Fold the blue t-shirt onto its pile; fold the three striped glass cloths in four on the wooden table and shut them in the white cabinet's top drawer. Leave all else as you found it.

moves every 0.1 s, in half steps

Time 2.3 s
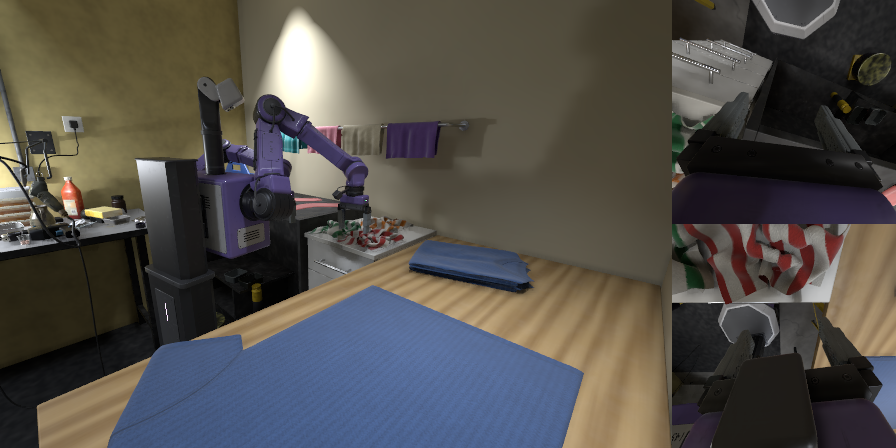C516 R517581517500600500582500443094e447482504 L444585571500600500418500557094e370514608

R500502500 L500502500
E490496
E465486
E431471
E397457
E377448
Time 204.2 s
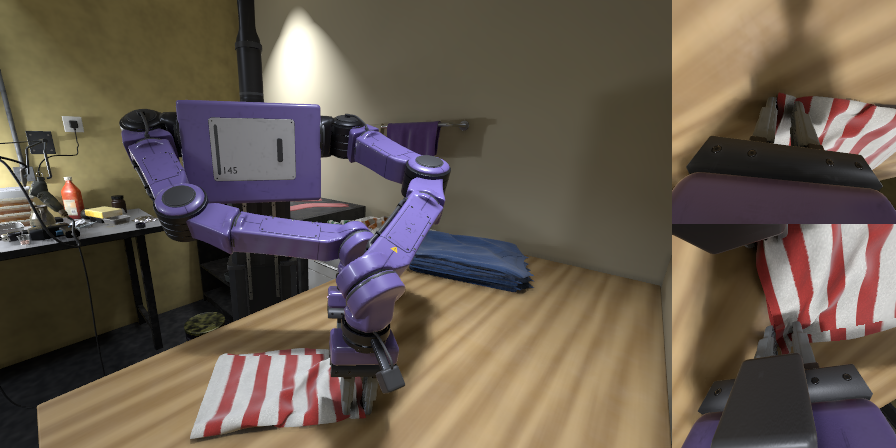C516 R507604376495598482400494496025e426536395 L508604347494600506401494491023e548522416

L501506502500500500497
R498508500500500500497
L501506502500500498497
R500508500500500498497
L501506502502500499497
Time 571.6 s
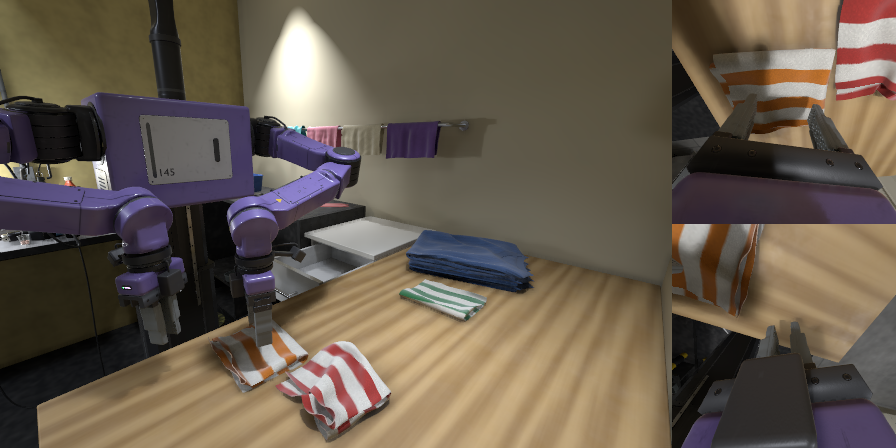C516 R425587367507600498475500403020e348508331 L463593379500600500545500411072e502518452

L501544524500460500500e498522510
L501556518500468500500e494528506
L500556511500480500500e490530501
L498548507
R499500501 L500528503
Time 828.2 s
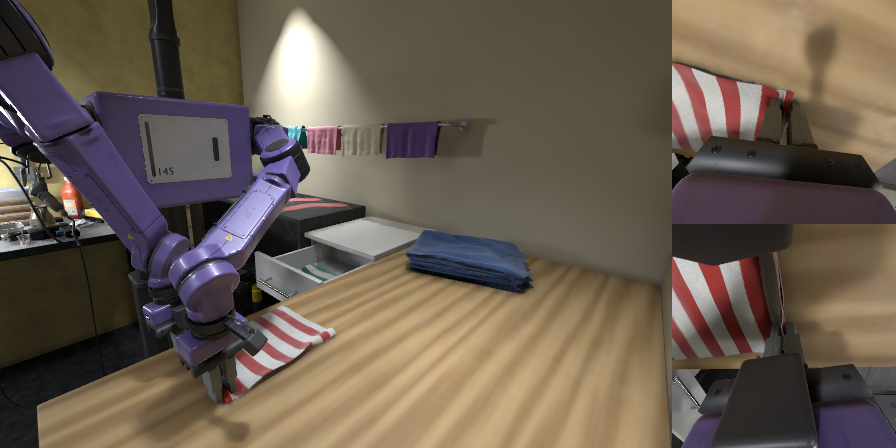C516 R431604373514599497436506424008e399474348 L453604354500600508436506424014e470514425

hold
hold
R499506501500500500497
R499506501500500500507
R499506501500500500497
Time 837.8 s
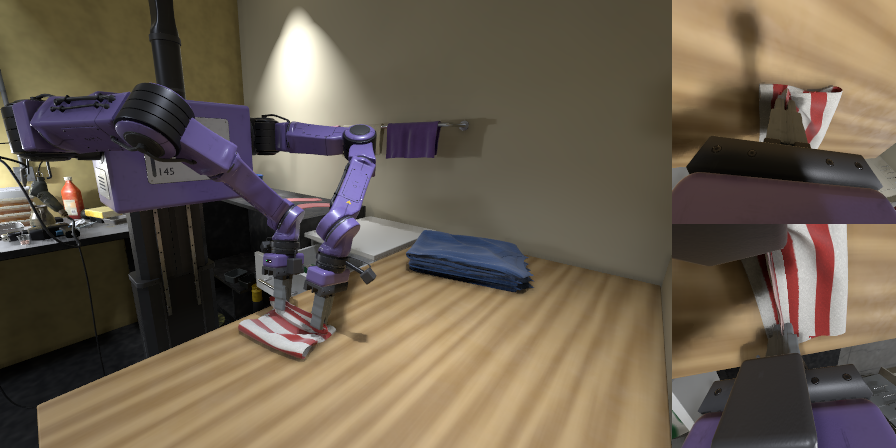C516 R468600413495596474441476423003e427495378 L491600395481597484441476423003e515503476

R496502501
hold
hold
R499500501500500500519 L500502503500500500519
hold
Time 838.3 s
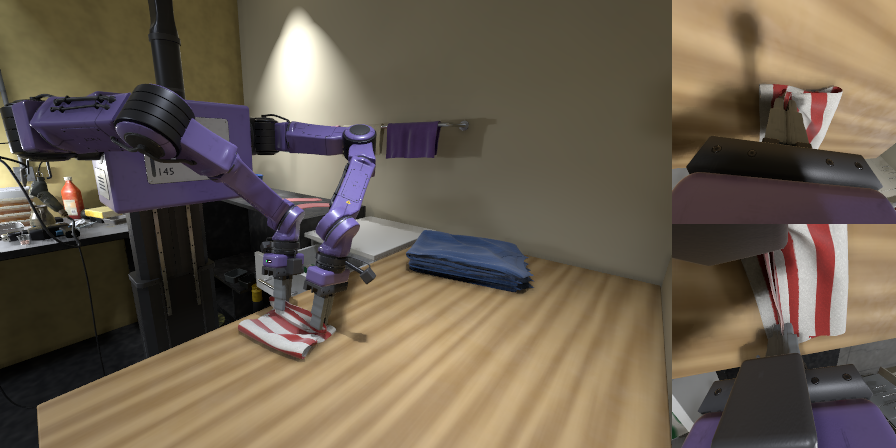C516 R467600413495596473441476423003e427495378 L491600395481597484441476423005e515503476

R499500501
hold
hold
Re495516486
Re495532477
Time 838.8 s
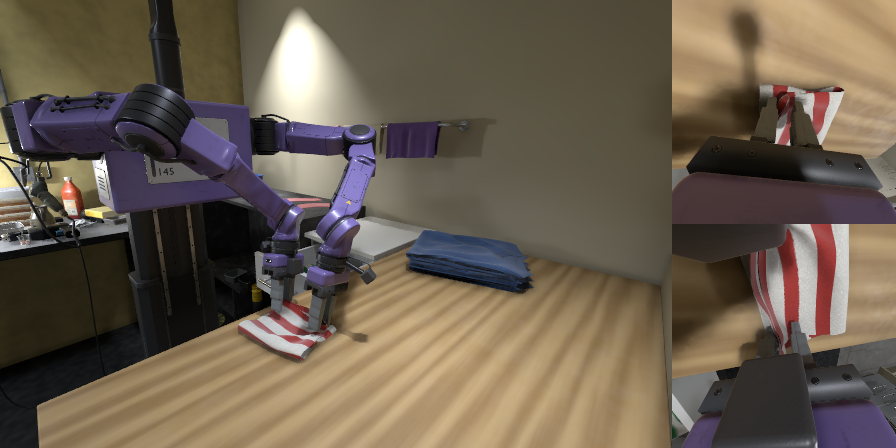C516 R467600413495596473441476423022e427495378 L491600395481597484441476423022e515503476

R499502501e489544472
R506504509497500503500e496552490 L504502510497500503500
R515506521493500504500e504558516 L514506523493500504500
R530502543491500506500e509566538 L530502543491500506500
R540494559493500504500e510568551 L540494559493500504500
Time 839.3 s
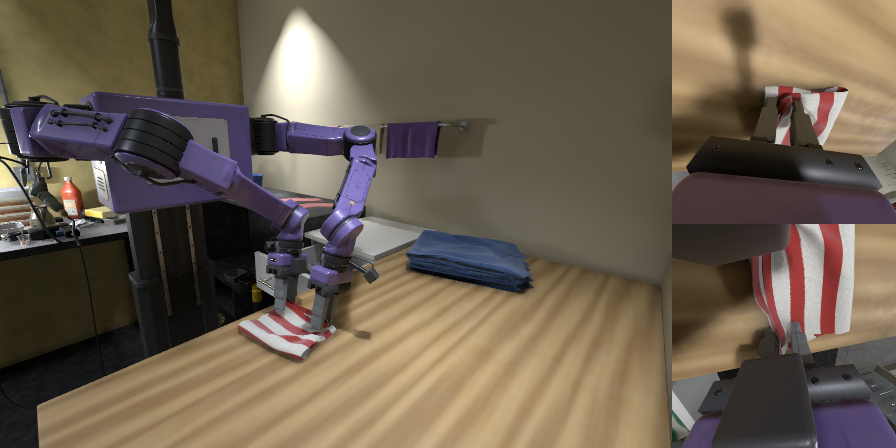C516 R470601416493595471441472424022e427505378 L493600398479596482441473424022e516504481

R536466554503500497500e500546517 L539466554503500497500
R523440536513500490500e489506474 L526440539513500490500
R503420506519494485500e480478436 L515424516520500486500
R485416484520486486500e470464417 L510424504521500485500
R471422467517482489500e458452404 L510432499520500486500
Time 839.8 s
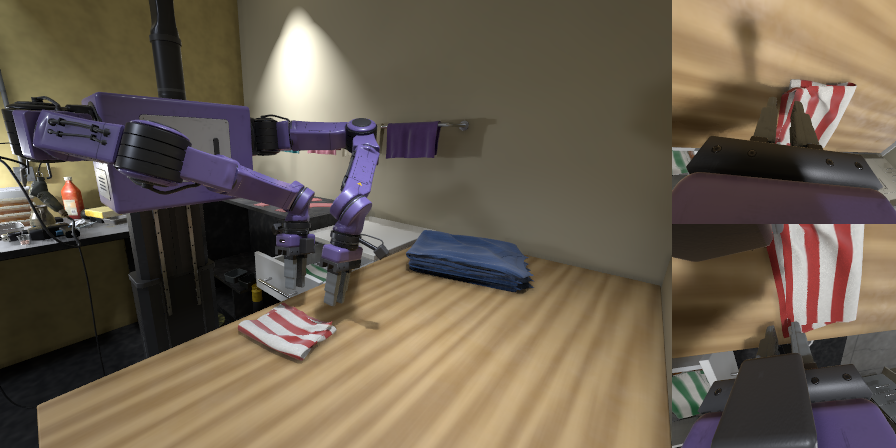C516 R474589422499598478442481420022e425507373 L499589405484598488440481422022e517497487

R461434457516480490500e452450404 L511444500517500486500
R451450452513476493500e444462407 L510462502514500489500
R444462448510470499500e436480411 L504476501511500492500
R437472444507464502500e432492415 L499488499
R430482439504460504500e428500422 L493494498506502497500
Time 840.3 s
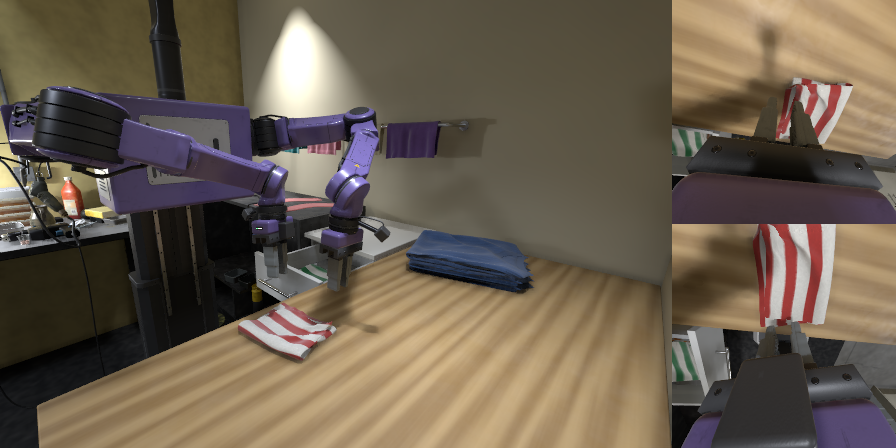C516 R466578413506599487456491411022e413499355 L501581405491600497440492421022e516490483

R428488439501460504500e422502425 L494498500
R426490441501460504500e418506429 L493498501503500497500
R425492442501462504500e412504435 L492498500
R423494441501462504500e408504439 L490498498
R422494439501462504500e402504445 L490498498501500499500
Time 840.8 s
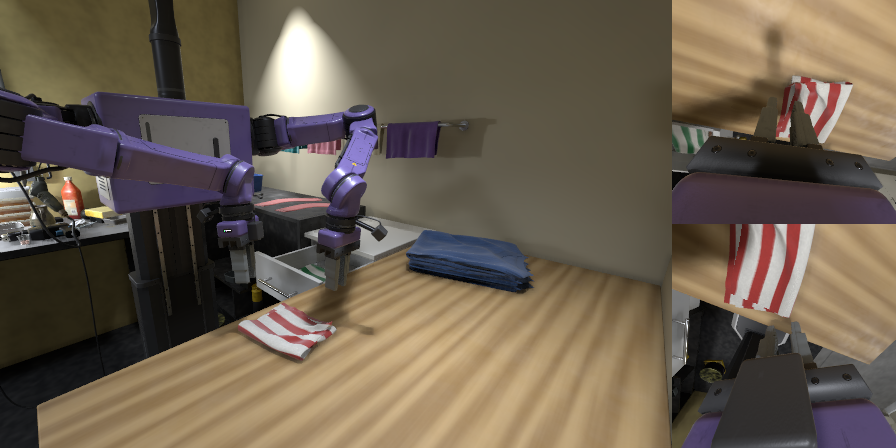C516 R451575400508599491483493402022e396499340 L500580404493600500439495421022e515489481

R420496441501460504500e396504453 L490500498
R422496439501460504500e390508458 L490500501501500499500
R420496441501460507500e389506466 L490502501500500497500
R422496439501460507500e386506474 L490502501501500496500
R422496439501458507500e382504481 L490500501500500494500
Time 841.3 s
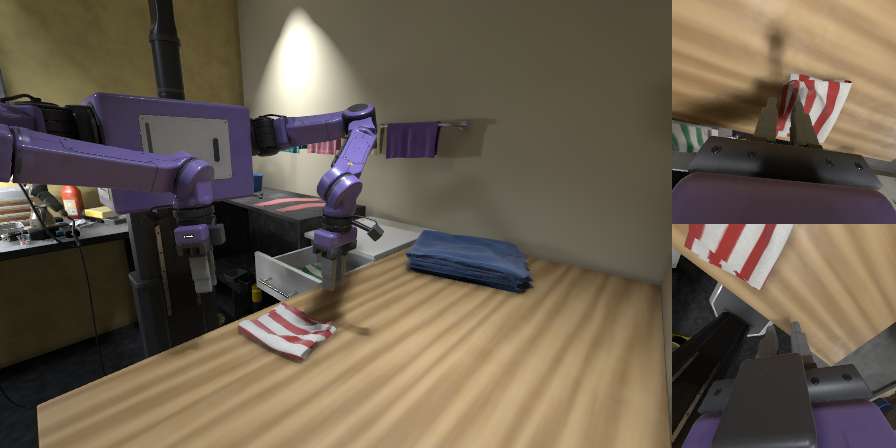C516 R436573387507600495512494401022e372499331 L498580404494600500439496421022e515489480

R422496439501458507500e377506488 L490500501
R420496441501456507500e378506498 L491500503499500496500
R422496442501458507500e378508506 L491500503
R422496442501458507500 L491500503499500496500
R422498442501458507500 L490502501
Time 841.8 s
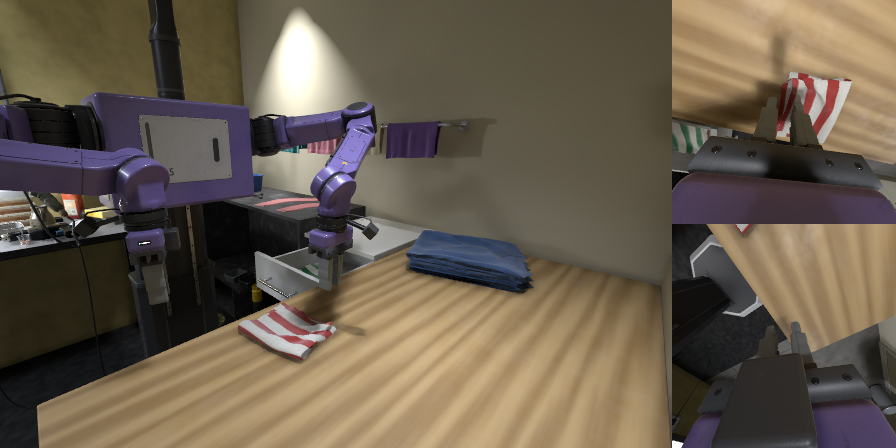C516 R418572373504600498544497410022e345500331 L497580404497600500439498421022e515488479

R422498442501458507500 L489502503500500494500
R432500449500464506500 L490502501
R447500459501472504500 L491500503
R466502477501482504500
R483502488
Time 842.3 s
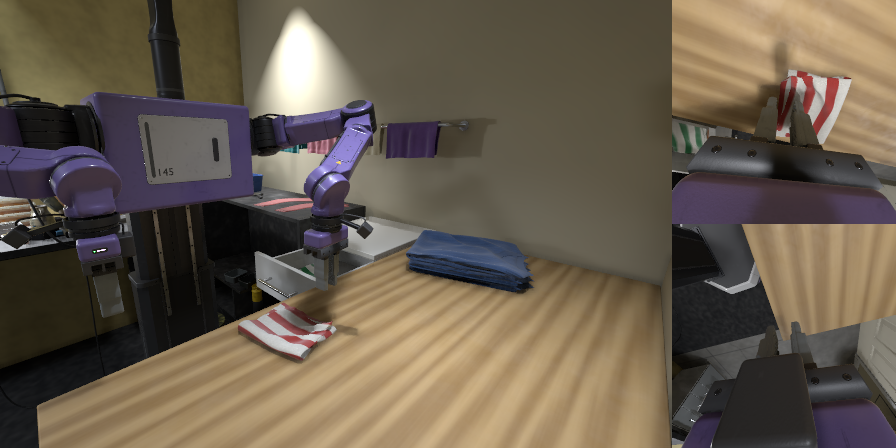C516 R406571364501600500564499423022e326501338 L495580404499600500439500421022e515487478

hold
hold
hold
hold
hold
L492508494501504499492
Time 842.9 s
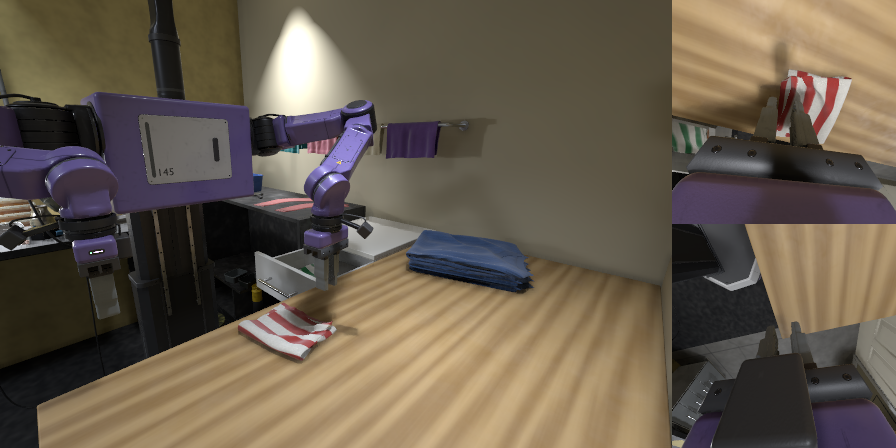C516 R405571363500600500566500424022e325501338 L495580404499600500439500421022e515487478

L486516486501508499500
L476528473503516497500
L471538464503520494500e486532433
L468546458504524493500e481538426
L468552461504526493500
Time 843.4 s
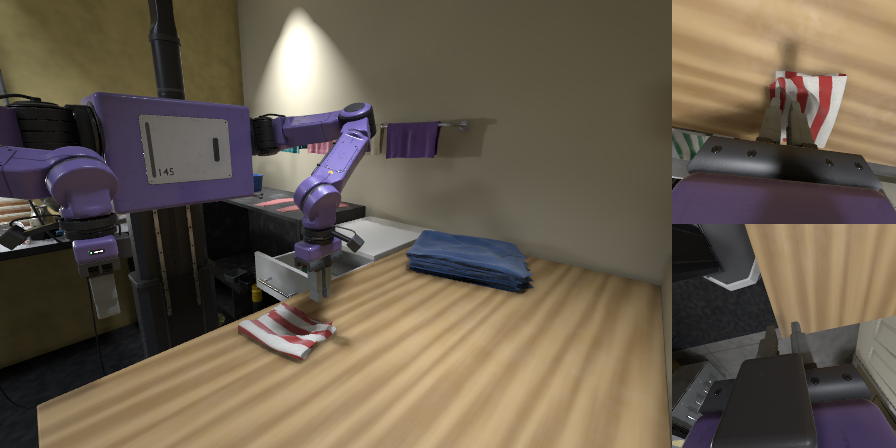C516 R405571363500600500566500424022e325501338 L491586398502600503431503428014e513490468

L471554464504526496500
L472558468503524497500
L479562476501520499500
L485566484500516497500
L493558493e488546479
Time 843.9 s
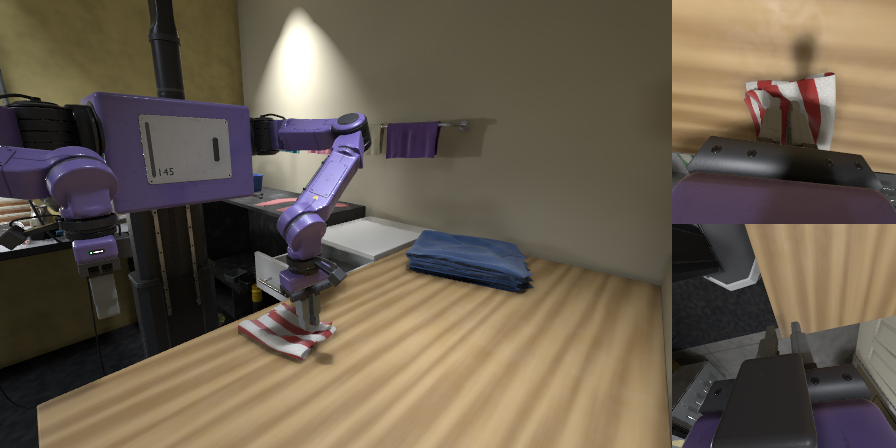C516 R405571363500600500566500424022e325501338 L486598391505600505420507440014e508498456

L497546500
L499528501
hold
hold
hold
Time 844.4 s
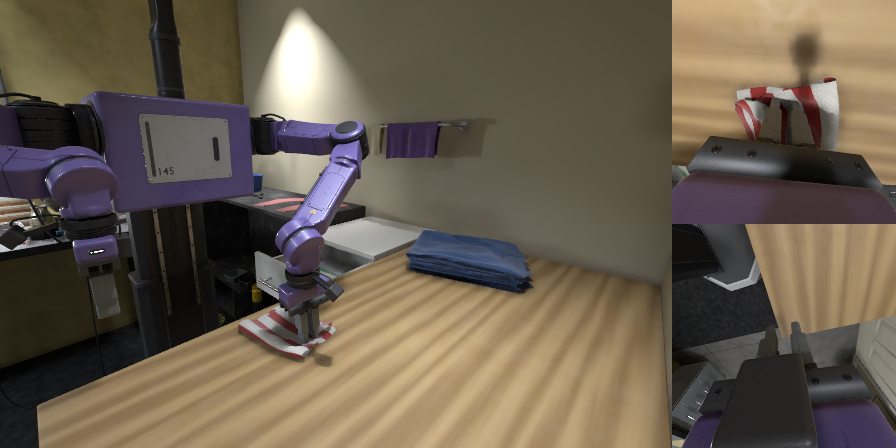C516 R405571363500600500566500424022e325500338 L486604391506600504419507442014e507502455

hold
L513502513500500500540
L526502525500500500540
L538502533500500500540
L539502532500500500530
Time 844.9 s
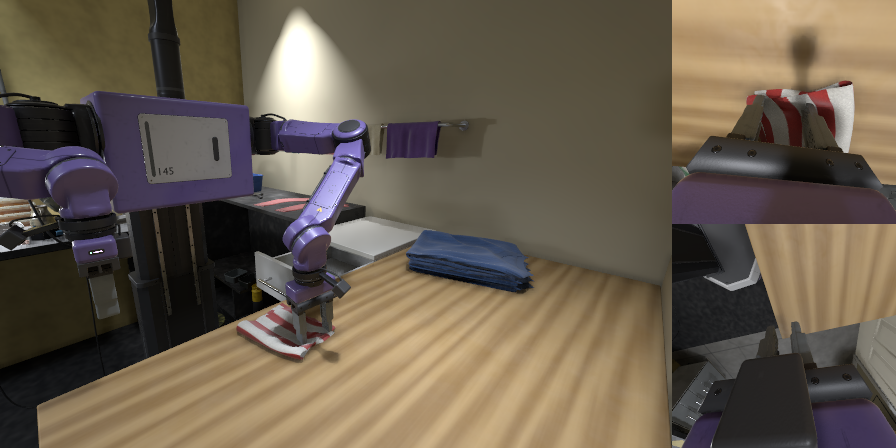C516 R405571363500600500566500424022e325500338 L490604394506600504419507442067e509501458

L529502525
hold
hold
hold
hold
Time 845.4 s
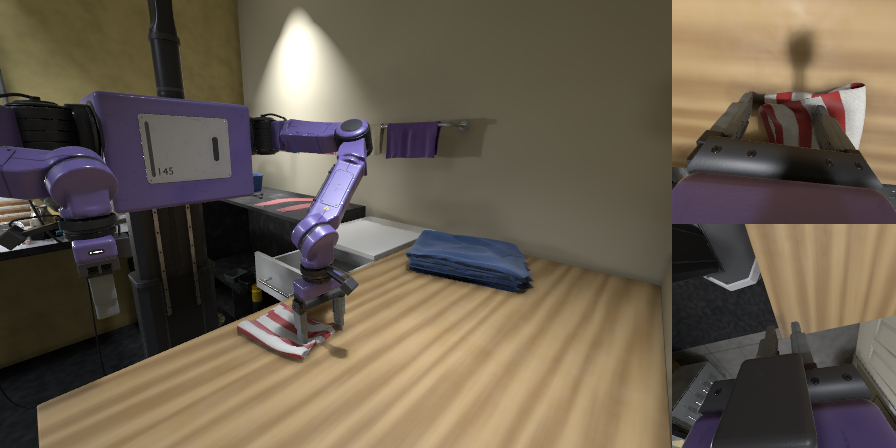C516 R405571362500600500566500424022e325500338 L493603396505600504419506442084e510501461

hold
L501478504500500500500e503500506
L501456504499500501500
L500454503
hold
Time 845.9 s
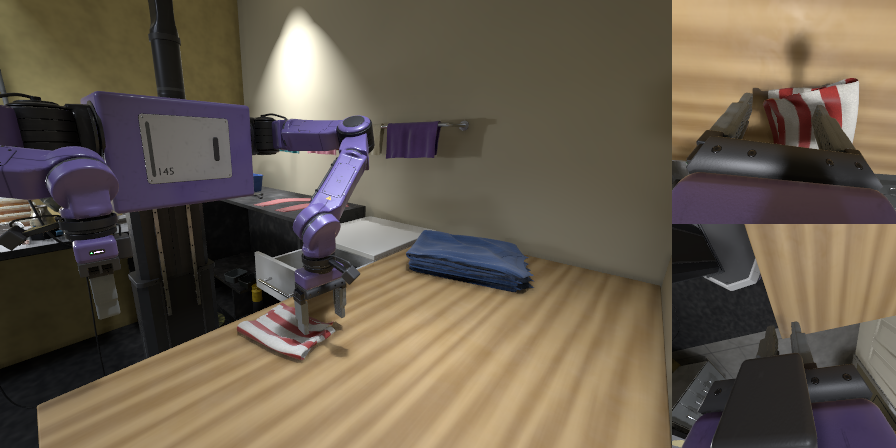C516 R405571363500600500566500424022e325500338 L493597396505600503419505442084e511498464

L497492503
hold
hold
L489500503499496501466
L474496505499492501500
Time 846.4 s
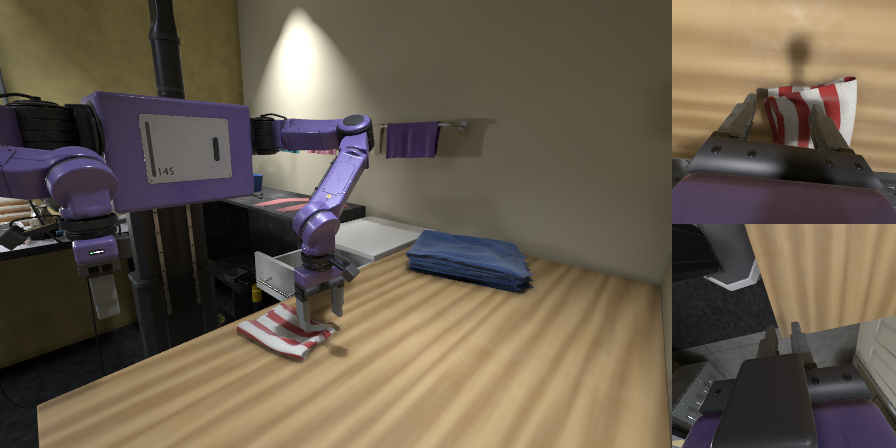C516 R405571362500600500566500424022e325500338 L492597396504600503420505441058e512498464

L453494506497486503500
L439492503497480503500
L429494502499476504500
L426498499497472506500e488506473
L428504497497472506500
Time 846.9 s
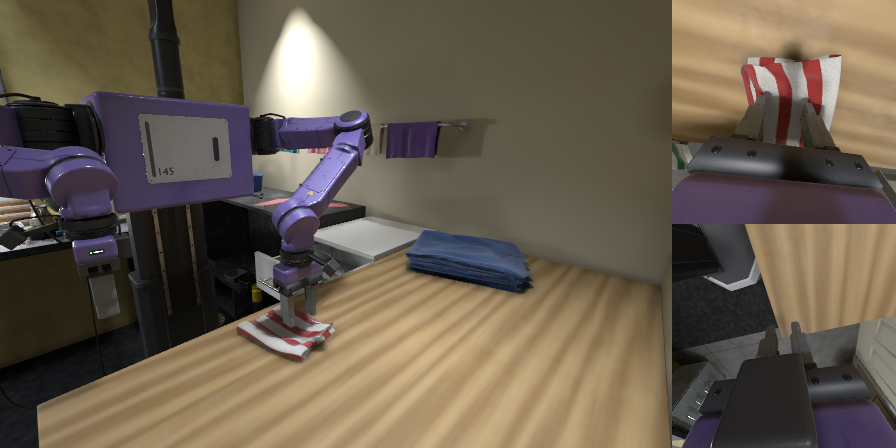C516 R405571363500600500566500424022e325500338 L481596396502600502428502430050e510495461

L432510493497472503500
L446516493499476501500
L461520494499482501500
L479516495
L489510500
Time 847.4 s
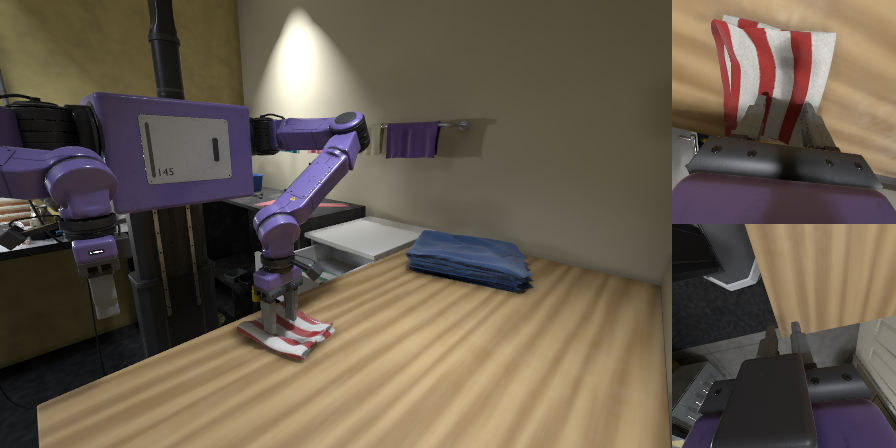C516 R405571362500600500566500424022e325501338 L470598395500600500441500420050e507497455

hold
hold
hold
L500504503
L501508504
L504514507
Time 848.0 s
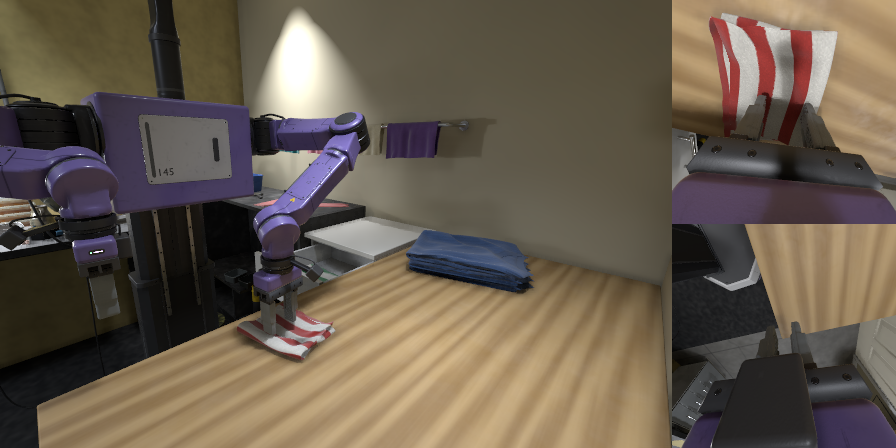C516 R405571362500600500566500424022e325501338 L470599395499600500441500420050e507497455

L506520509
L504524507
L503524506
L500522503e499526499
L499516501
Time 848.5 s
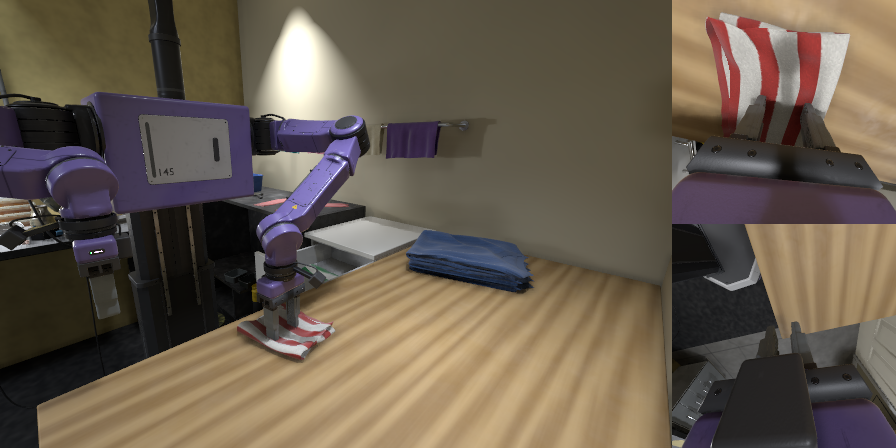C516 R405571363500600500566500424022e325501338 L471603396499600500441500419050e507500455

L499510501
hold
hold
hold
L508506509500494500500
L520506517500488500500
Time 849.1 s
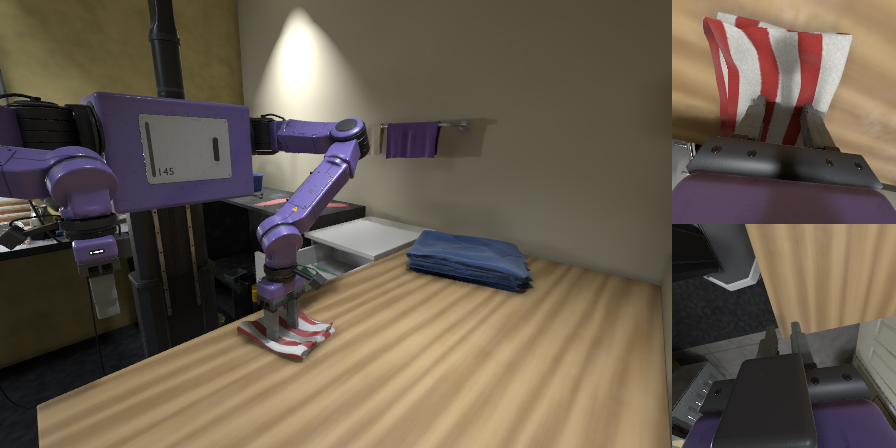C516 R405571363500600500566500424022e325500338 L472604396499600500441500419050e507501455

L536506532501480499500
L549506542501476499500
L556506549501472499500e523500550
L559506549500470500500e523502553
L556506552500468500500
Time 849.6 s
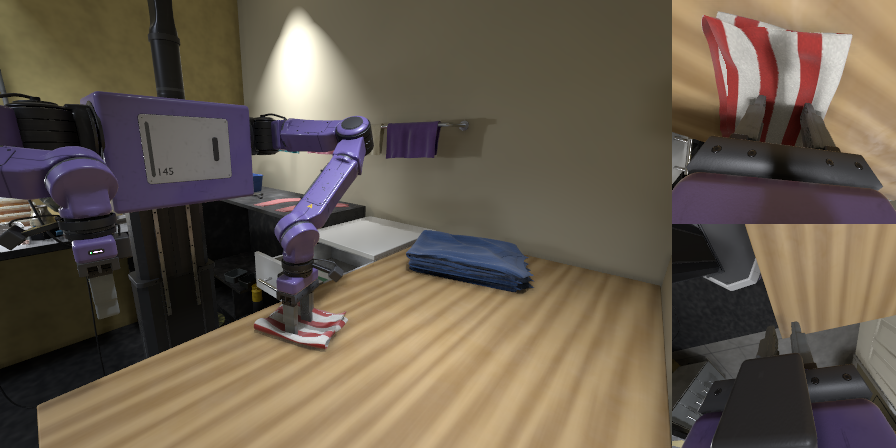C516 R405571363500600500566500424022e325500338 L480604402500600500453500411050e512499464

L554506550500468500500
L553506549501468499500
L552506548501470499500
L550506546501470499500e512502547
L549506548500470500500
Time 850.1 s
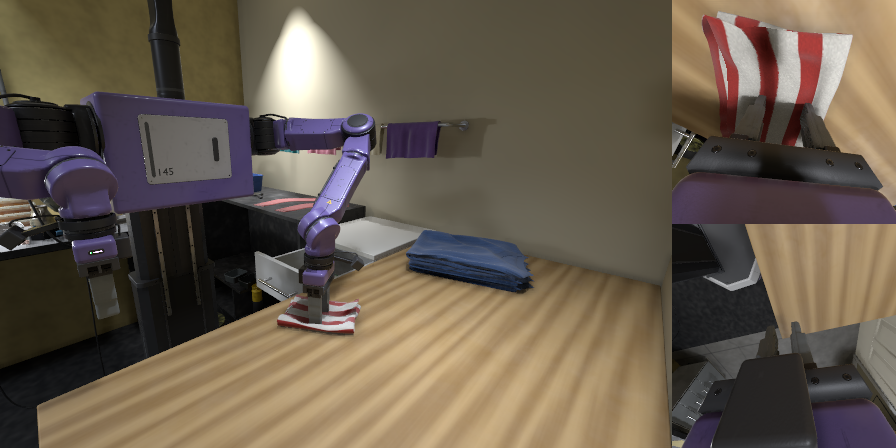C516 R405571363500600500566500424022e325501338 L492604412500600500477500403050e515497475

L547506546500468500500
L547506546500468500500
L546506545503468500500
L543506545503470500500
L542506543501470499500
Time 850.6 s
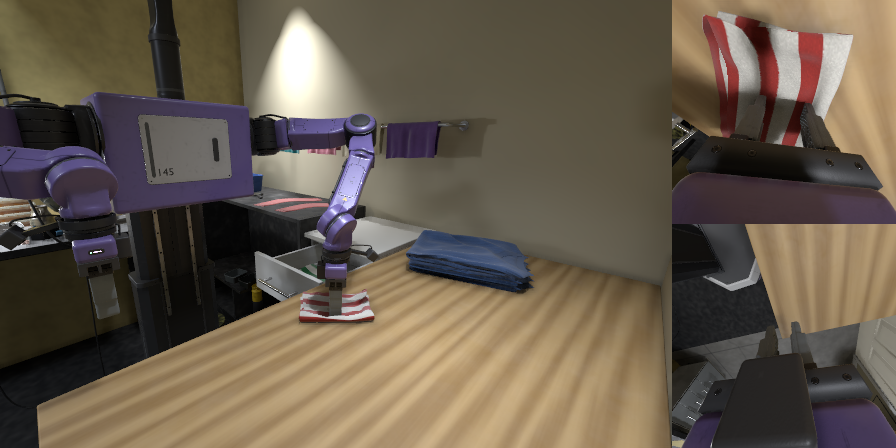C516 R405571363500600500566500424022e325501338 L501604421500600500499500400050e517496485

L542506546500470500500e502506540
L542506546500468500500e501508538
L542506549500468500500e501508544
L542506549501468499500
L539506552501470499500
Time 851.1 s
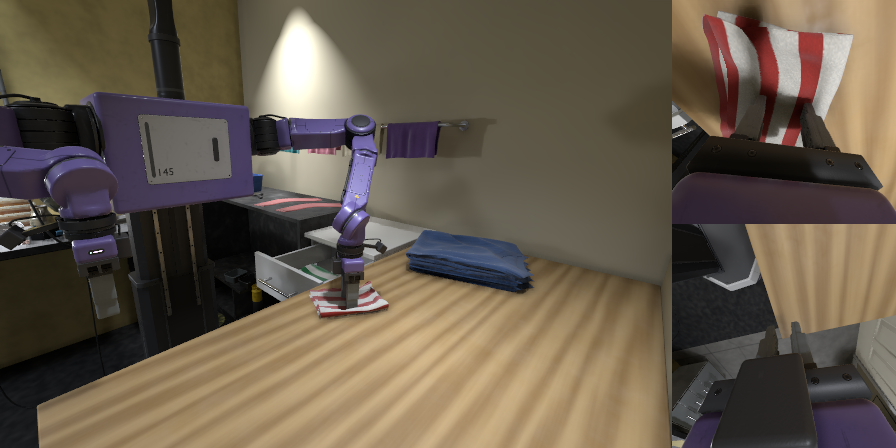C516 R405571363500600500566500424022e325500338 L510604429500600499521499402050e517496496

L536506552501470499500
L533506554501470499500
L534506556500468500500
L534506559501468501500e492508544
L533506560501468501500
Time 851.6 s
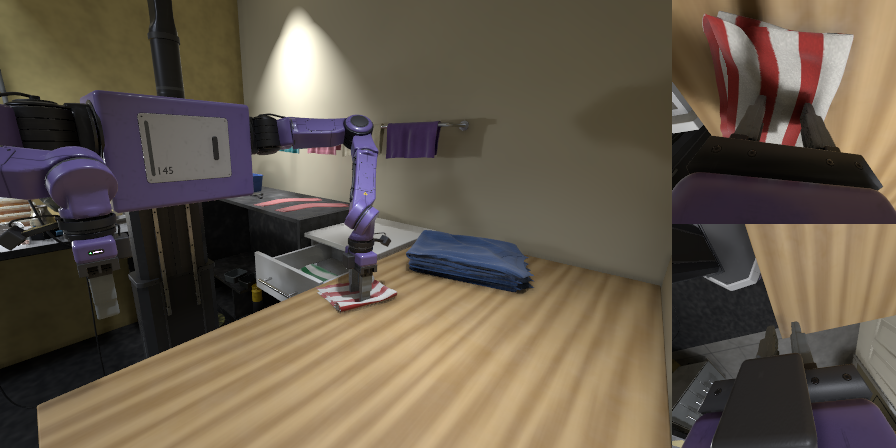C516 R405571362500600500566500424022e325500338 L518604439500600499542499409050e515495506

L533506563501470499500
L534506564501472499500
L537506567501474499500
L538506569503478500500
L538504571501478499500
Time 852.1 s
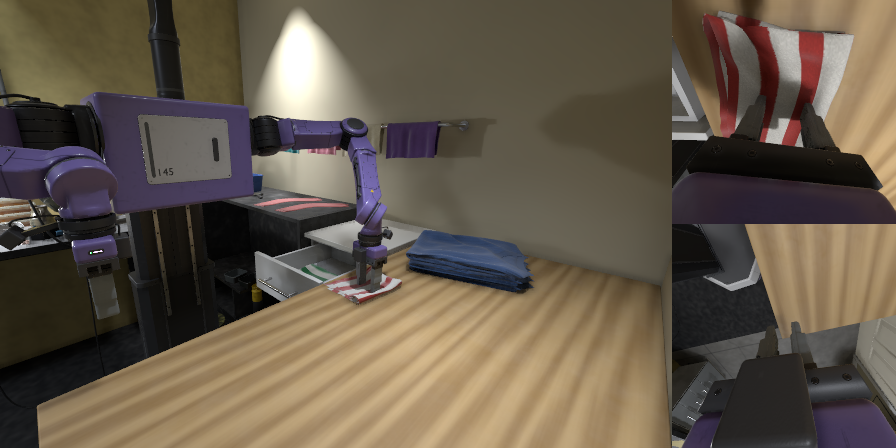C516 R405571362500600500566500424022e325501338 L525604452500600500560500420050e512497518

L533506574500478500500
L524506577500478500500
L503506575500484500500
L483504572
L469504560
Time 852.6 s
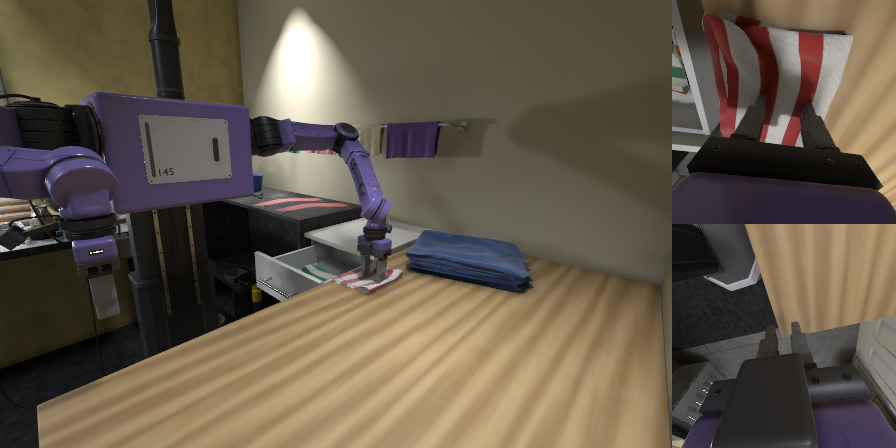C516 R405571362500600500566500424022e325501338 L529604466500600499569499428050e504500533

L469504546
L478506529
hold
hold
hold
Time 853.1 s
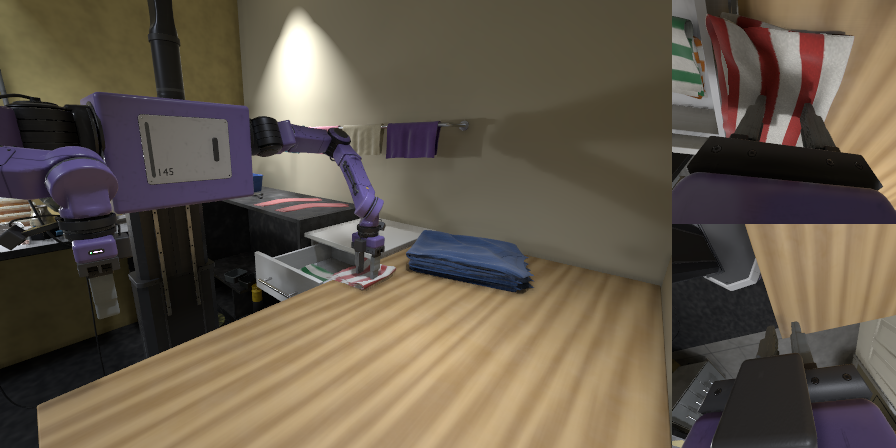C516 R405571362500600500566500424022e325501338 L525604472500600499570499428050e498504539

hold
L496504504
hold
B500500501
R501502501 L496504501 B500500502
R503502503 B500500504
L496506501 B501500505
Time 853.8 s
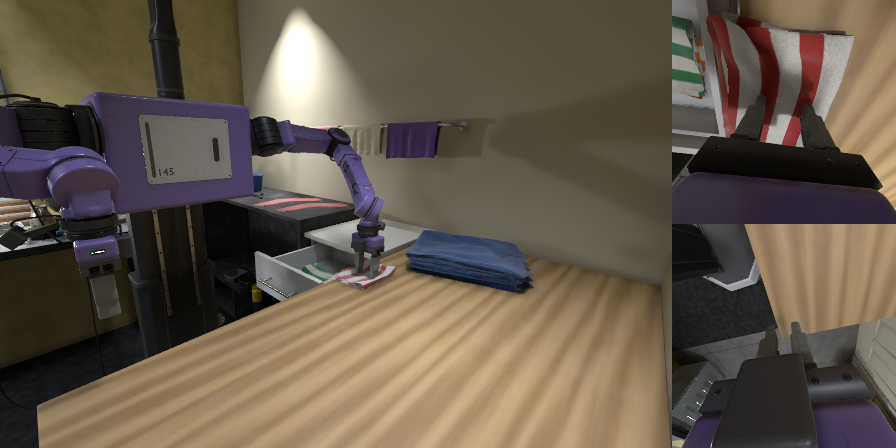C516 R406571363500600500566500425022e326501337 L525604472500600500570500428050e498504540

R503500503500498500500 L497506500 B501500506
R503500503 L497504497501502501500 B501500507
R504502502 L497504494 B500500508
R503502503 L497504494501504501500 B501500509
R503502503 L498504491500504500500 B501500509
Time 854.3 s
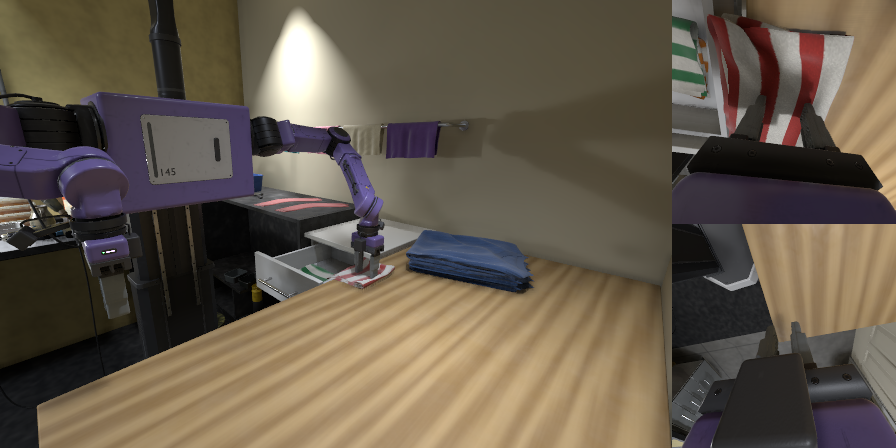C516 R409571363500600500568500427022e331500335 L525604473500600500571500429050e498502540

R501502504499498499500 L498506489500504500500 B501500510
R503502503 L498506483500504500500 B501500511
L498504483500504500500 B501500512
R504500502 L498504483500504500500 B501500514
R505500503 L498504483500504500500 B500500515
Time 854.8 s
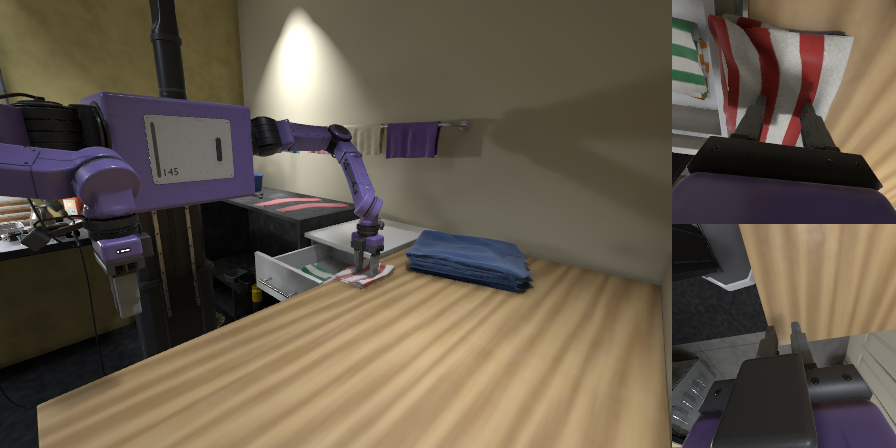C516 R413572363500600500571500430022e336500332 L525604474500600500571500430050e499500540

R505500503500498500500 L499506480500506500500e532490460 B500500516
R504502505 L499506477500506500500e534490459 B500500517
L500506477500508500500 B501500517
R506500508 L501506476500508500500 B501500518
L504506472498508501500 B501500518
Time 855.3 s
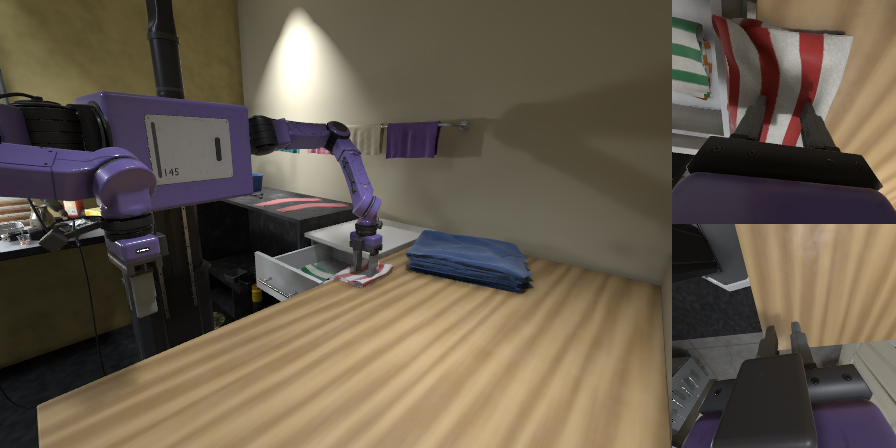C516 R420572364501600500576500435022e347500328 L524604475501600500572500430050e499499540

R507500510 L504506472498508501500 B502500519
L503506470498508501500 B502500519
R504500509 L504506468500510500500 B503500520
R506500508500498500500 L505506465500510500500 B503500520
L503506464500510500500 B503500521
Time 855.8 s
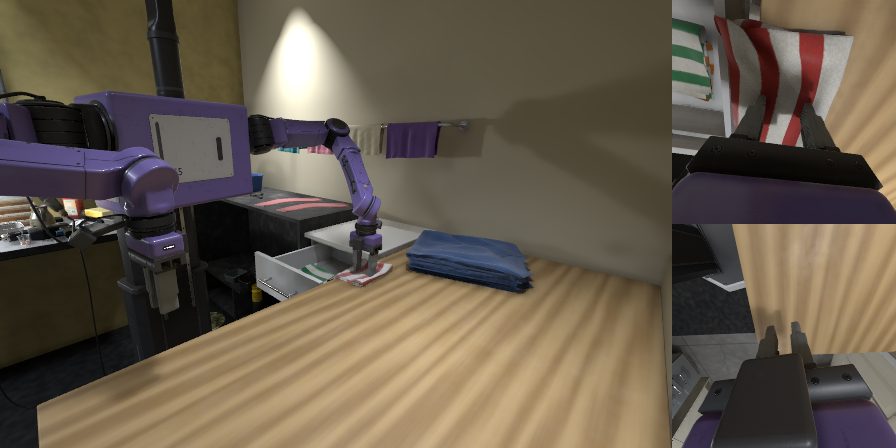C516 R427571366500600500580500441022e359500325 L524604476500600500572500431050e499497540

L504506462500510500500 B502500522
R504500507 L503506460500510500500 B503500523
L501506460500510500500 B503500523
L503506457500510500500 B503500523
R503502505 L502506455500512500500 B502500524
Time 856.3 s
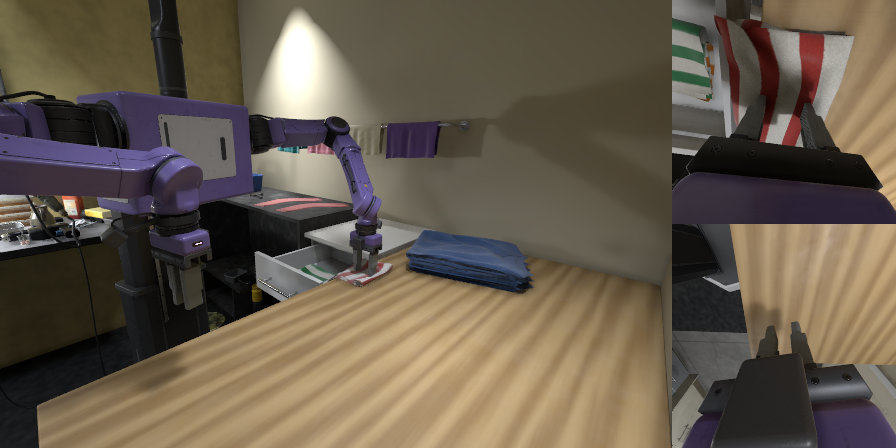C516 R435571369501600500585500447022e372500322 L524604477500600500572500431050e499496539

L502506453500512500500e532500437 B503500524
R504502507498498501500 L503506453500512500500 B503500525
L504506453500512500500 B503500526
R505500506 L503506452500512500500 B502500526
L502506451500512500500 B502500526
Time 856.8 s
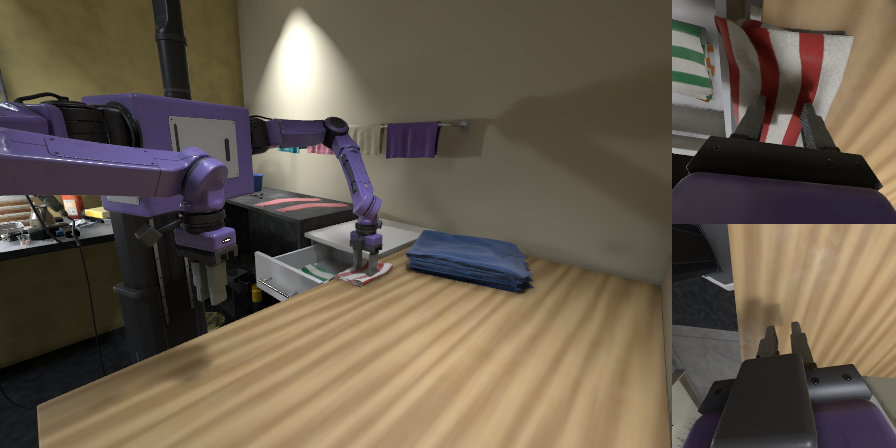C516 R444572373500600500590500455022e386500320 L524604477500600500572500431050e498496539

L502506449500512500500 B503500526
R502502506 L501506450500512500500 B503500527
L501506448500512500500 B503500528
R503502508 L502506448500512500500 B502500528
L501506447500512500500e526510436 B502500528
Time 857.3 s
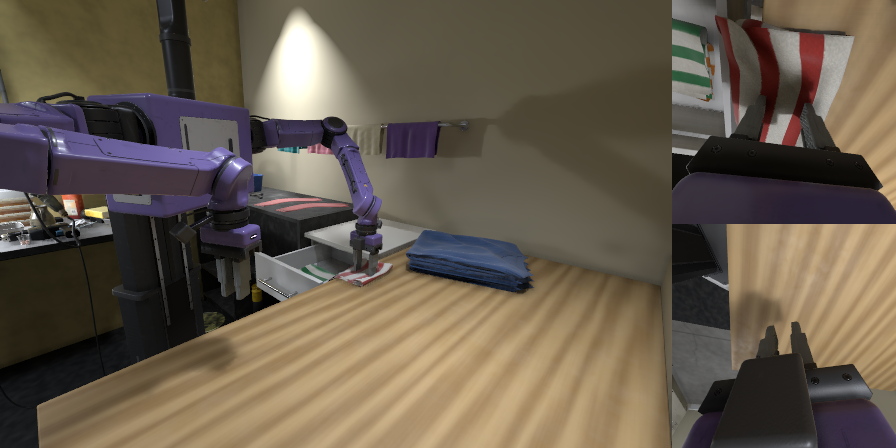C516 R454572378500600500594500465022e400500320 L524604477500600500573500431050e496496539

L502506447500514500500e526510432 B503500527
L500506446500514500500e526514434 B503500528
L501506446500514500500e526510430 B503500528
L502506446500514500500 B502500528
R501500504 L501506444500514500500 B503500527
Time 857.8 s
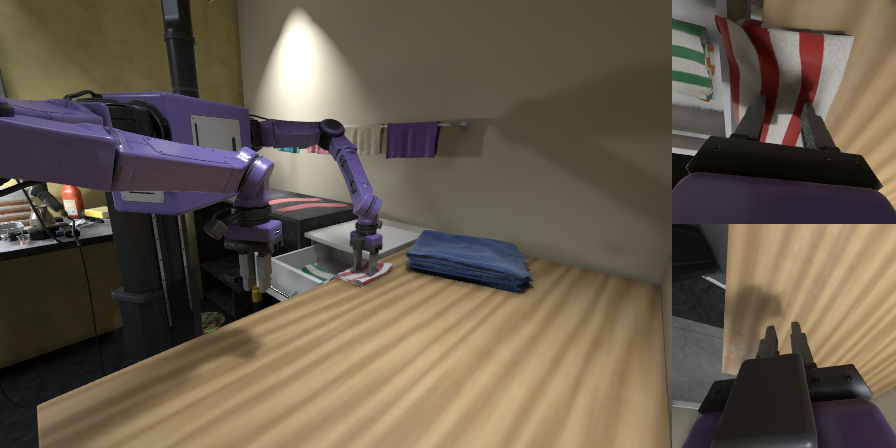C516 R462572384500600500596500473022e415500321 L524604477500600500573500431050e493498539

L502506444500514500500 B503500527
L501506443500512500500 B503500528
L502506443500512500500 B502500528
L503506443500514500500 B502500527
R499502504 L502506443500514500500 B502500525
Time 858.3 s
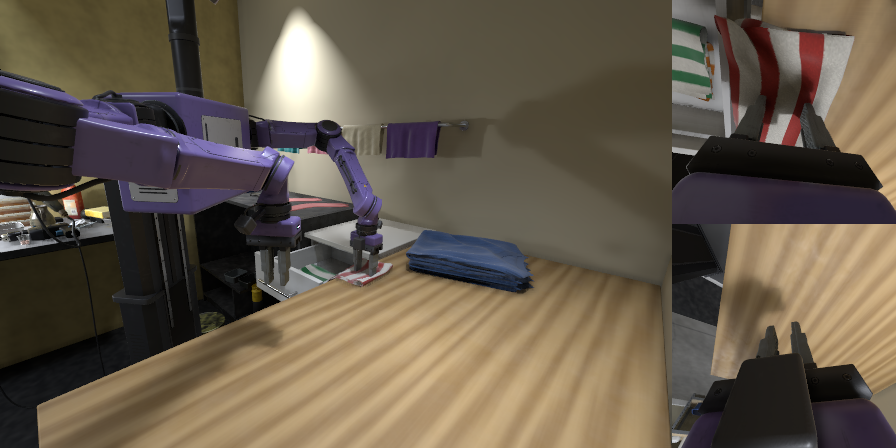C516 R471571391500600500599500484022e429500323 L524604477500600500573500431050e490498538

L503506443500514500500e518520433 B502500525
R498502502 L502506443500514500500 B502500525
L499506444500514500500 B502500526
L498506446500512500500 B503500526
L499506448500512500500 B503500527
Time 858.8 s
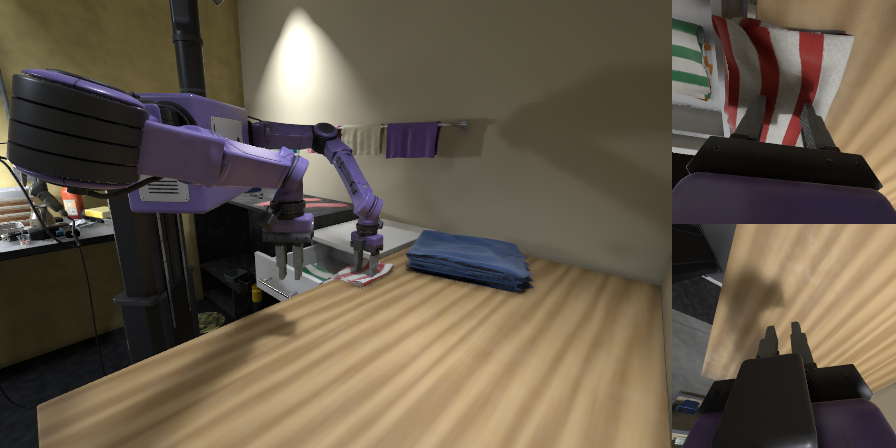C516 R477571397500600500600500492022e441500326 L525604476500600501572500430050e487501537

L498506448498512500500 B503500526
L499506448498512500500 B503500526
L498506450500512500500 B503500524
L499506448500512500500e513524434 B503500524
R498502502 L500506448500512500500e512524434 B502500523
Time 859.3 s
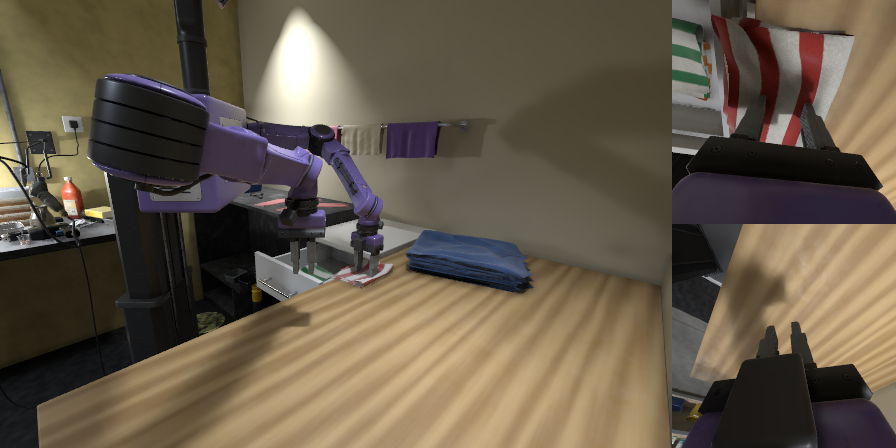C516 R483571404500600500600500501022e454500330 L525604475500600500572500431050e484502536

L501506450500512500500e511528436 B502500523
R498500500 L499506452500512500500 B502500522
R496500502500502500500 L498506454500512500500 B502500521
L499506454500512500500 B502500520
R498502502 L497506453500510500500 B502500520
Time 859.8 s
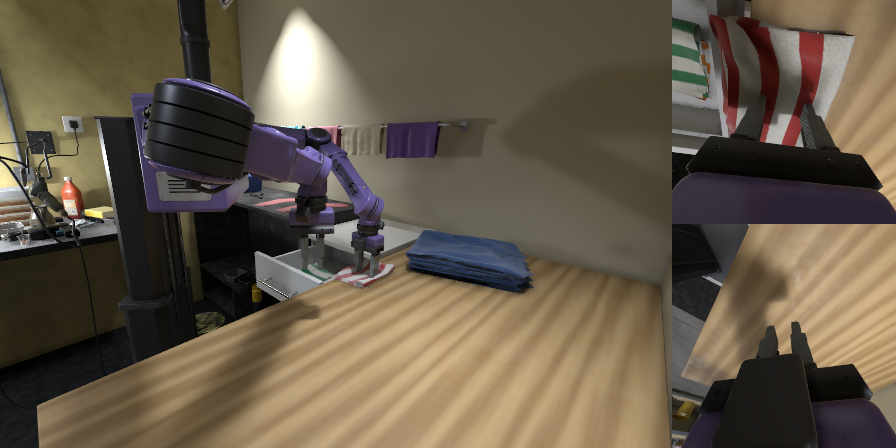C516 R487571411500600500600500508022e463500334 L525604474500600500571501430050e480505534

R498502500 L498506455500510500500 B502500519
L498506459500510500500 B502500518
R496502499 L498506461500510500500 B502500517
L496506463500510500500 B502500517
R498502502500502500500 L497506463500510500500 B501500516
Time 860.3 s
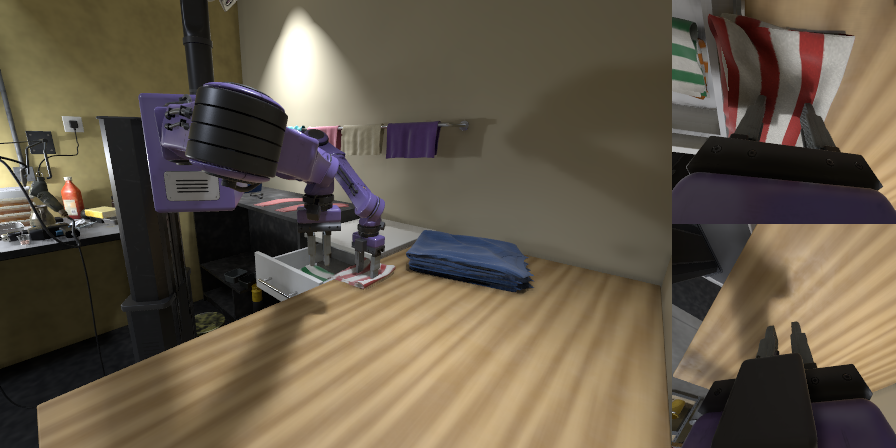C516 R491571415500600500599500514022e471500338 L525604473500600500571500429050e478506532

R498502502 L497506465500508500500e504530446 B501500515
L497506467500508500500 B501500514
R496500499 L497506469500508500500 B502500514
L496506470500508500500 B501500513
R496500499 L498506473500508500500 B501500512
